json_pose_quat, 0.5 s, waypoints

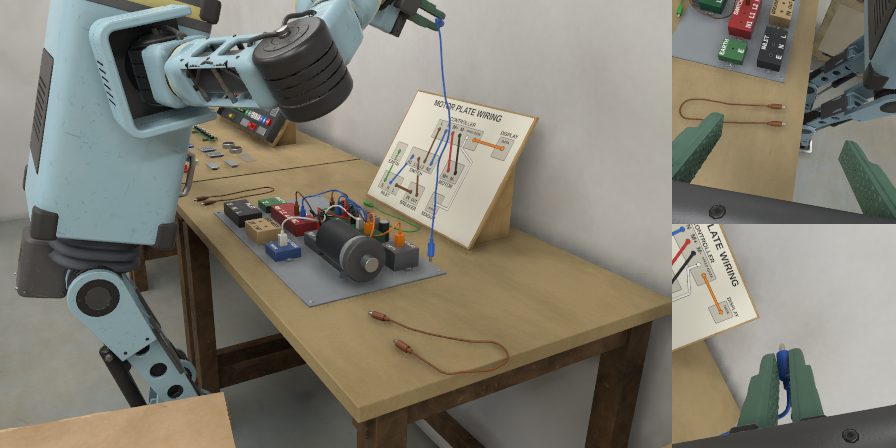R 488 -326 469, 92 11 -38, 39 -13 91, 10. L 212 380 251, 0 -70 -71, -100 -1 1, 99. Base. Camera -190 -1262 518, 43 83 -35, 89 -46 0
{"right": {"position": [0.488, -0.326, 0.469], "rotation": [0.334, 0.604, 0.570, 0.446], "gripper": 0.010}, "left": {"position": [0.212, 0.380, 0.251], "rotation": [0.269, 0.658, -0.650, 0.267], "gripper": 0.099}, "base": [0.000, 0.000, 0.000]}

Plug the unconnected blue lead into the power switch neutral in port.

{"right": {"position": [0.521, -0.206, 0.468], "rotation": [0.186, 0.692, 0.364, 0.594], "gripper": 0.000}}
